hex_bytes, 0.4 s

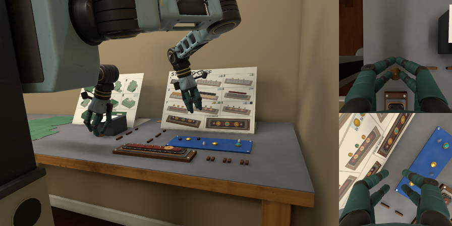R 90 173 923, 24 97 4, 17 0 -99, 26, tips 19 -21 131, 19 21 131, -19 21 131, -19 -21 131. L -293 220 836, -32 94 14, 40 1 91, 0, tips 19 7 130, 19 -7 131, -19 -15 131, -19 15 131. Base. Camera 293, -1 20 98, 100 6 0

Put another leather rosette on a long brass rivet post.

803802801800800800C338008008008008008008008008008008008003E781D68D7F7805809FFF800800800800800800800800800800800800800800800
